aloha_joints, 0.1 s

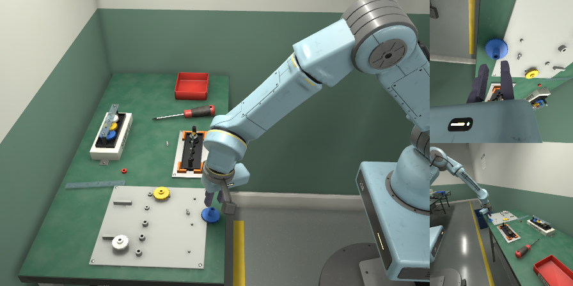R joints -25 39 -19 106 14 32 44, 590 95 55, 19 0 -98, 85 50 16, 23. Torso joints 438. Base. Camera 555 698 741, 3 -76 -65, -100 -4 0
[-0.428, 0.685, -0.334, 1.842, 0.240, 0.559, 0.766, 0.32, 0.438, 0.000, 0.000, 0.000]

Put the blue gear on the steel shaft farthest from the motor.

[-0.426, 0.695, -0.327, 1.842, 0.246, 0.549, 0.765, 0.32, 0.438, 0.000, 0.000, 0.000]
